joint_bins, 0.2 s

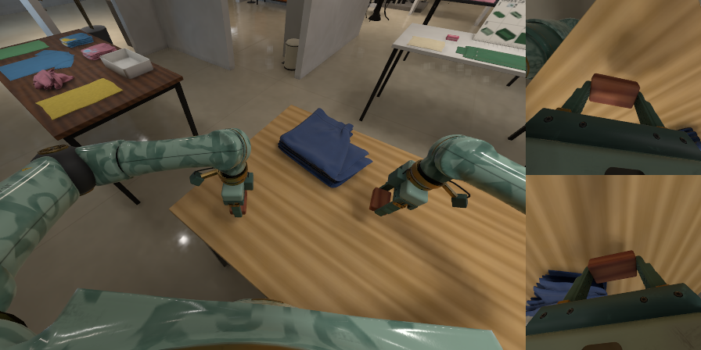R joints 47 65 -55 111 102 -93 0, 420 -312 946, 8 18 -98, -92 39 -1, 74. L joints 68 31 -83 112 103 -112 29, 387 96 941, 0 -1 -100, 100 7 0, 74. Torso joints 392. Base. Camera 122 6 1420, 60 5 -80, 8 -100 0

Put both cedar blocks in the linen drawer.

128 121 122 147 122 121 134 148 125 144 129 143 125 131 121 149 128 128 128 128
